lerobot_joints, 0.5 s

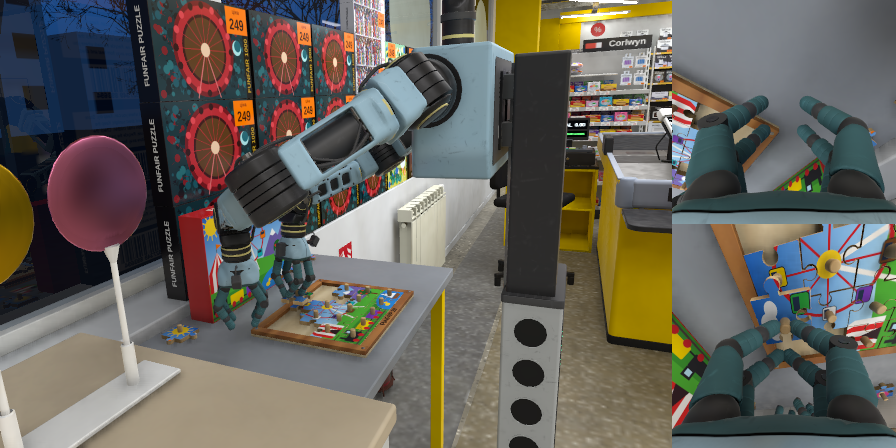R joints 55 7 -87 74 -122 72 81, 429 58 73, 2 13 -99, -98 20 0, 7, tips 19 -10 131, 19 13 131, -19 5 130, -19 -6 130. L joints 51 50 -79 95 -117 72 80, 445 235 77, 1 -2 -100, 84 55 0, 31, tips 18 24 131, 19 -24 131, -19 -24 131, -19 24 131. Torso joints 792. Base. Camera -156 1012 518, 42 -87 -25, -90 -42 -5
{"right_j1.pos": 54.9, "right_j2.pos": 7.1, "right_j3.pos": -87.2, "right_j4.pos": 74.3, "right_j5.pos": -122.1, "right_j6.pos": 71.8, "right_j7.pos": 80.7, "right_grip.pos": 6, "right_thumb_x.pos": 18.6, "right_thumb_y.pos": -10.1, "right_thumb_z.pos": 130.6, "right_index_x.pos": 18.6, "right_index_y.pos": 12.8, "right_index_z.pos": 130.9, "right_middle_x.pos": -18.6, "right_middle_y.pos": 5.2, "right_middle_z.pos": 130.2, "right_ring_x.pos": -18.6, "right_ring_y.pos": -6.2, "right_ring_z.pos": 130.1, "left_j1.pos": 51.0, "left_j2.pos": 50.3, "left_j3.pos": -79.5, "left_j4.pos": 95.4, "left_j5.pos": -116.7, "left_j6.pos": 71.8, "left_j7.pos": 80.1, "left_grip.pos": 28, "left_thumb_x.pos": 18.5, "left_thumb_y.pos": 23.8, "left_thumb_z.pos": 130.9, "left_index_x.pos": 18.6, "left_index_y.pos": -23.9, "left_index_z.pos": 130.9, "left_middle_x.pos": -18.6, "left_middle_y.pos": -23.7, "left_middle_z.pos": 131.1, "left_ring_x.pos": -18.6, "left_ring_y.pos": 23.7, "left_ring_z.pos": 131.2, "t1.pos": 792.4, "forward.pos": 0.0, "left.pos": 0.0, "turn_left.pos": 0.0}

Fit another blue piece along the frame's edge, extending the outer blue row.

{"right_j1.pos": 54.6, "right_j2.pos": 2.3, "right_j3.pos": -87.4, "right_j4.pos": 69.0, "right_j5.pos": -122.8, "right_j6.pos": 70.9, "right_j7.pos": 81.1, "right_grip.pos": 0, "right_thumb_x.pos": 18.6, "right_thumb_y.pos": -2.1, "right_thumb_z.pos": 127.2, "right_index_x.pos": 18.6, "right_index_y.pos": -0.5, "right_index_z.pos": 125.2, "right_middle_x.pos": -18.6, "right_middle_y.pos": -5.4, "right_middle_z.pos": 124.8, "right_ring_x.pos": -18.6, "right_ring_y.pos": 5.0, "right_ring_z.pos": 125.0, "left_j1.pos": 51.0, "left_j2.pos": 52.7, "left_j3.pos": -79.1, "left_j4.pos": 94.9, "left_j5.pos": -115.5, "left_j6.pos": 71.7, "left_j7.pos": 77.4, "left_grip.pos": 29, "left_thumb_x.pos": 18.5, "left_thumb_y.pos": 24.7, "left_thumb_z.pos": 130.8, "left_index_x.pos": 18.6, "left_index_y.pos": -24.0, "left_index_z.pos": 130.8, "left_middle_x.pos": -18.6, "left_middle_y.pos": -23.9, "left_middle_z.pos": 131.1, "left_ring_x.pos": -18.6, "left_ring_y.pos": 23.3, "left_ring_z.pos": 131.1, "t1.pos": 792.4, "forward.pos": -0.1, "left.pos": -0.1, "turn_left.pos": 0.0}
